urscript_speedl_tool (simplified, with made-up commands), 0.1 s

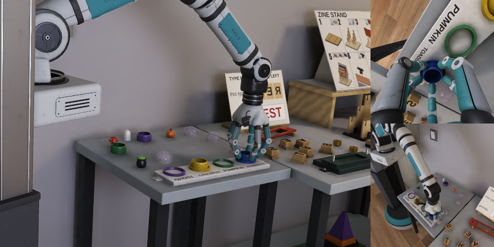R 224 542 1733, 0 100 0, -36 0 93, 48, tips 0 -31 147, 31 -10 146, 19 26 146, -19 26 147, -29 -9 146. Base. Camera 1427, 2 26 97, 100 -8 0

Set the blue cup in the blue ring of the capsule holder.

speedl(in_tool([0.000, 0.000, 0.000, 0.00, 0.00, 0.00]), a=5)
rq_move(163)
set_thumb([0.000, 0.000, 0.000])
set_index([0.000, 0.000, 0.000])
set_middle([0.000, 0.000, 0.000])
set_ring([0.000, 0.000, 0.000])
set_little([0.000, 0.000, 0.000])
set_base([0.000, 0.000, 0.00])
